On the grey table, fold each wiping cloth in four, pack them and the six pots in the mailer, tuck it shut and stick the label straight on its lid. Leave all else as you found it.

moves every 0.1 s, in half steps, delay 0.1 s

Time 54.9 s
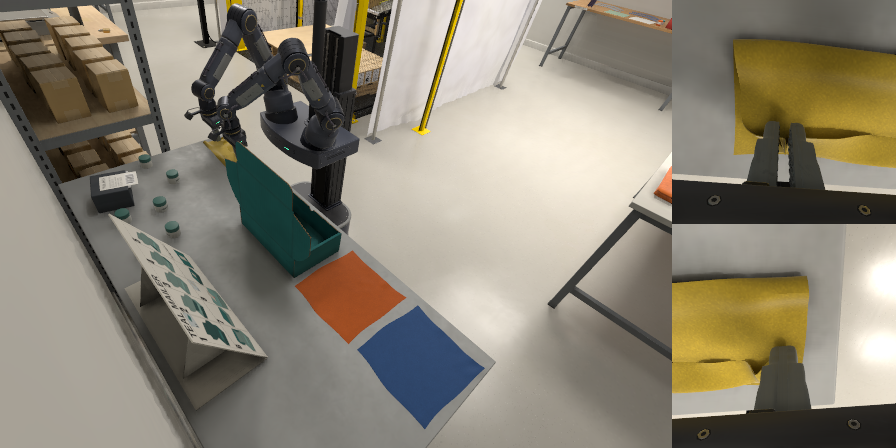C543 R388715599510599510433500574000e417602639 L418715566510599510433500574008e473607566

R504478499
R509482497
R513486494
R520490491
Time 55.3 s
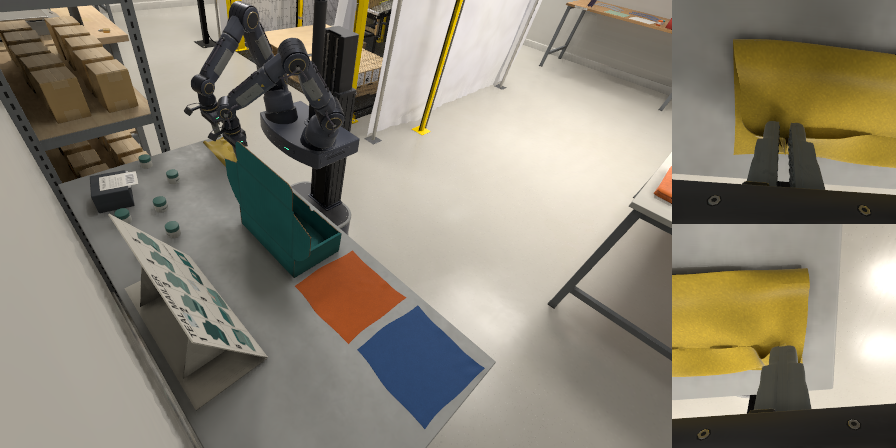C543 R389710599510599509433500574000e418601641 L418715566510599510433500574008e473607566

R524494490
R517496493
hold
hold
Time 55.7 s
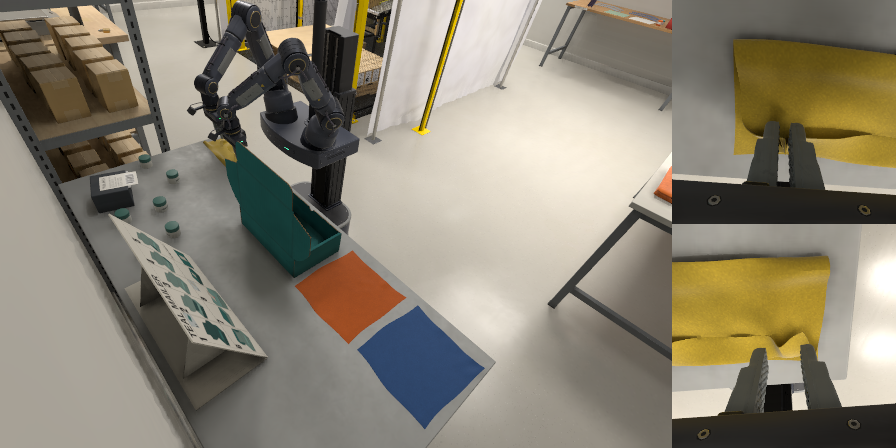C543 R393709597510599510433500574026e420600641 L418715566510599510433500574008e473607566

hold
R504510503497500504505
R506518503495500505500
R505522505495500505500
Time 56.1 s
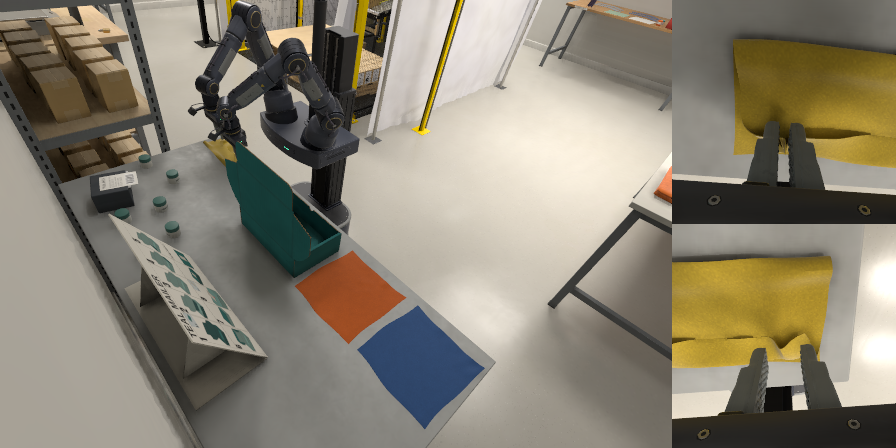C543 R394710597509599509433500574026e420600641 L418715566510599510433500574008e473607566

R506522503493500505500
R506524503493500507500
R506520503495500507500
R504512503
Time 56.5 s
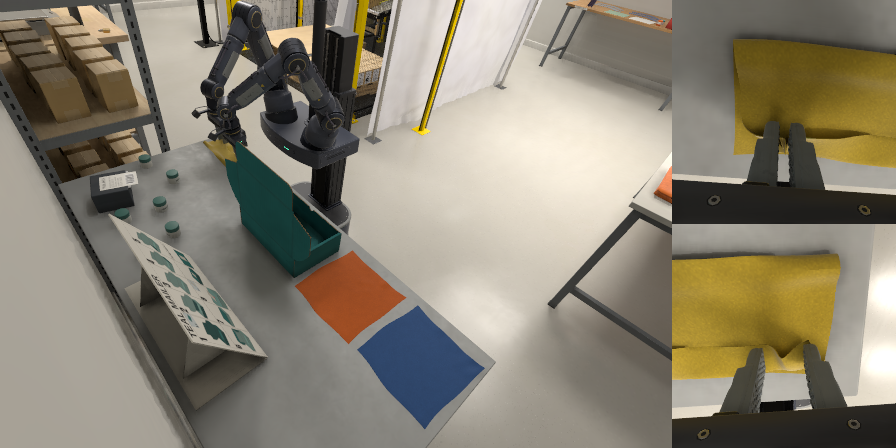C543 R394715597505600504433500574031e421600641 L418715566510599510433500574008e473607566

hold
hold
hold
R502498502498500500490
hold
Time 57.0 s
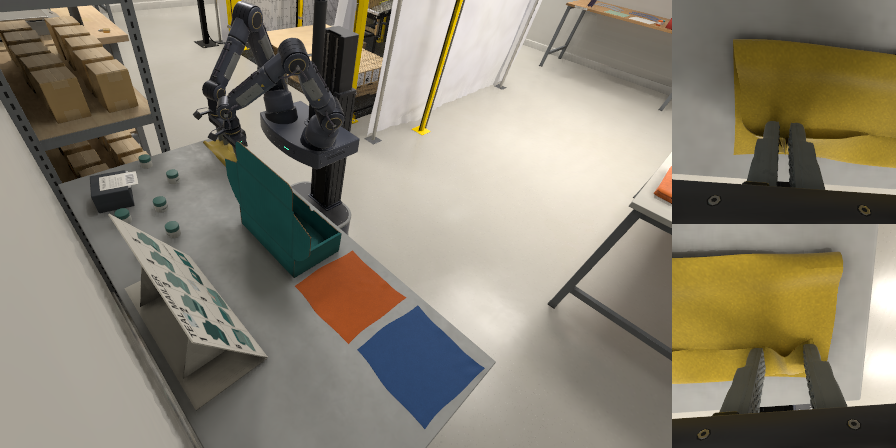C543 R395716597504600504433500574031e422600640 L418715566510599510433500574008e473607566

R502498500500500500500
hold
hold
hold
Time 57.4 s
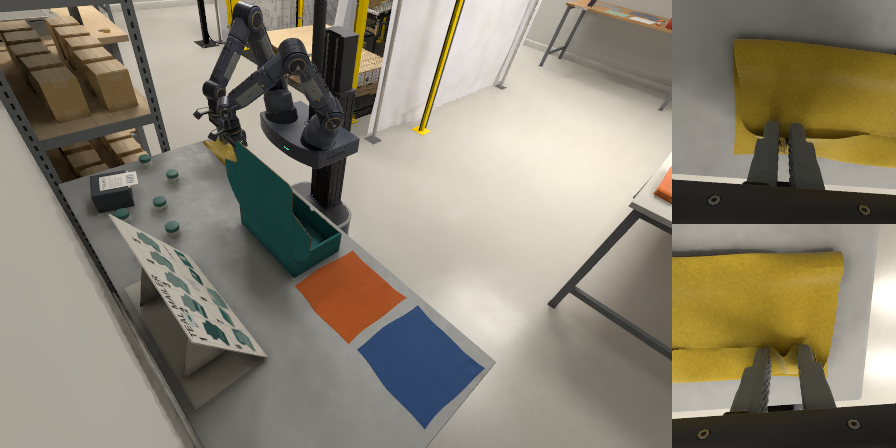C543 R395716597504600504433500574021e422600640 L418715566510599510433500574008e473607566

R500500502500500500492
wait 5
R502498502500500500516
hold
hold
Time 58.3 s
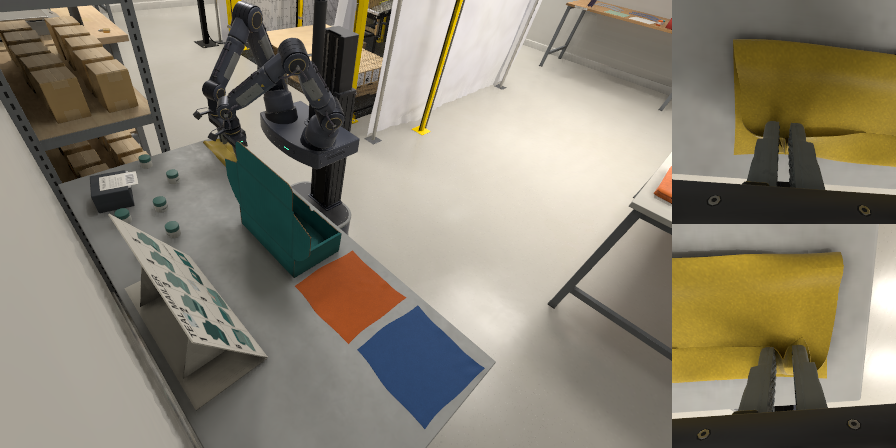C543 R395716597504600504433500574013e421600640 L418715566510599510433500574008e473607566

hold
hold
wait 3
R500500500
R500502498
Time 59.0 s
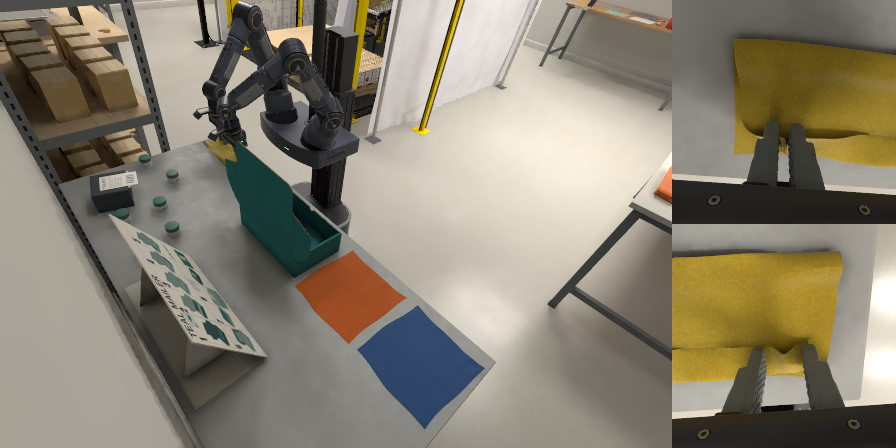C543 R395716597504600504433500574029e421600640 L418715566510599510433500574008e473607566

R498504498
hold
R500502502
hold
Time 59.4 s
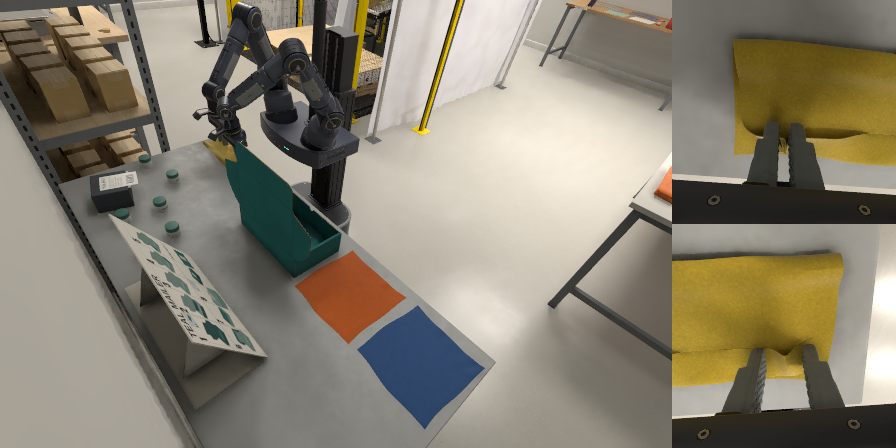C543 R394717597504600504433500574029e421601639 L418715566510599510433500574008e473607566

hold
R502500502500500500490
R502500502500500500490
R502500500500500500490
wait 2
R500500502
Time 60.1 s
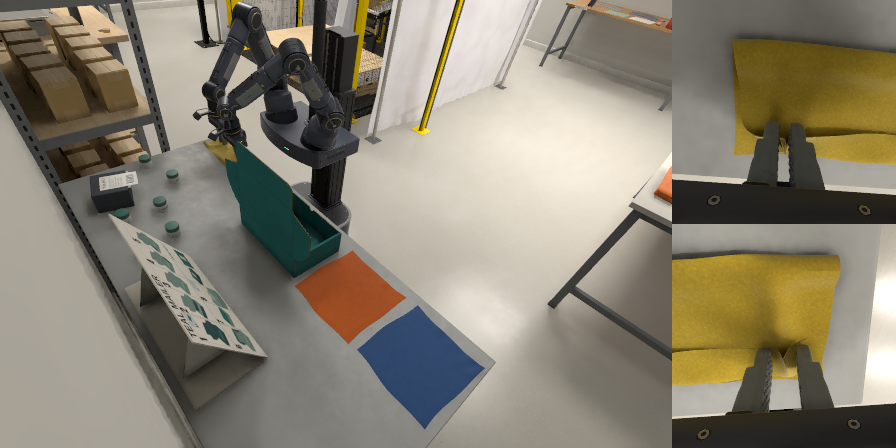C543 R394717597504600504433500574019e421601639 L418715566510599510433500574008e473607566

hold
hold
hold
R502500500500500500503
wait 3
R502500502498500500490
hold
